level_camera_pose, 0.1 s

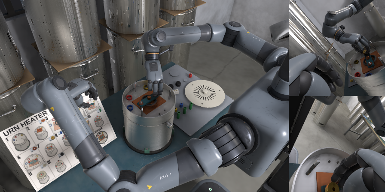R 55 723 765, 0 100 -1, 8 -1 -100, 22, tips 17 27 124, 25 66 124, 6 65 124, -13 41 66. L -196 619 599, 18 94 30, -49 34 -80, 20, tips 17 -29 123, 25 -65 125, 6 -65 124, -14 -66 121. Base. Camera 991, 0 70 71, 100 0 0
R514681441500600499508499400022t500500500i500500500m500500500r500500500 L451655400518594530451534420020t500500500i500500500m500500500r500500500 B500500500

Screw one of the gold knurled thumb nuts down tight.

R514681441500600500504500400006t501511498i500498499m500499499r500500497 L451655400518594530451535420020t500501500
